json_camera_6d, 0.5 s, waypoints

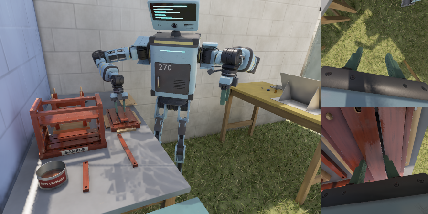R -276 23 1293, 8 99 13, 93 -12 34, 42. L 309 -32 907, -3 93 37, 53 -30 79, 56. Base. Camera 1402, 4 -93 -37
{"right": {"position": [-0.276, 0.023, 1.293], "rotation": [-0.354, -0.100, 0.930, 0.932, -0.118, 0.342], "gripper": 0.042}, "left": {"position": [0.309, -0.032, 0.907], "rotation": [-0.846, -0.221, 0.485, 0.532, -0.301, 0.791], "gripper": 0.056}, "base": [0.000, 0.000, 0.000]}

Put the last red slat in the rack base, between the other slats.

{"right": {"position": [-0.276, 0.027, 1.295], "rotation": [-0.354, -0.100, 0.930, 0.932, -0.118, 0.342], "gripper": 0.032}, "left": {"position": [0.309, -0.032, 0.907], "rotation": [-0.846, -0.221, 0.485, 0.532, -0.301, 0.791], "gripper": 0.056}, "base": [0.000, 0.000, 0.000]}
